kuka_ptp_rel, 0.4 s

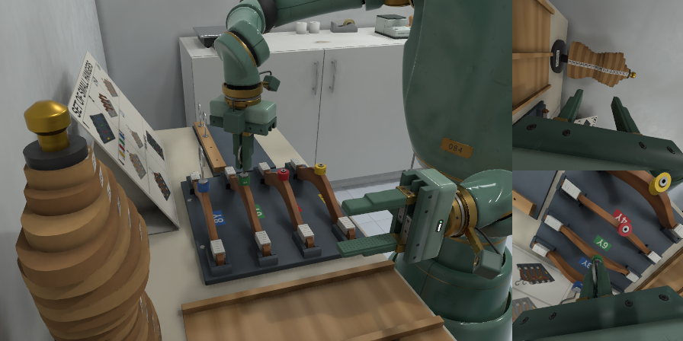R joints 77 45 -81 99 110 -106 -121, 482 -230 131, 0 0 -100, -47 88 0, 3. L joints 38 37 -68 111 -34 -52 15, 540 78 189, 93 -36 0, 0 1 100, 52. Torso joints 354. Base. Camera 869 322 487, -53 -70 -49, -80 60 0

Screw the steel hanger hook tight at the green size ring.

R: PTP_REL {A1 3.60, A2 0.23, A3 -4.94, A4 0.04, A5 0.16, A6 3.83, A7 50.38}
R: GRIP(0.0)
L: PTP_REL {A1 0.00, A2 0.03, A3 0.01, A4 -0.03, A5 -0.03, A6 0.05, A7 0.05}
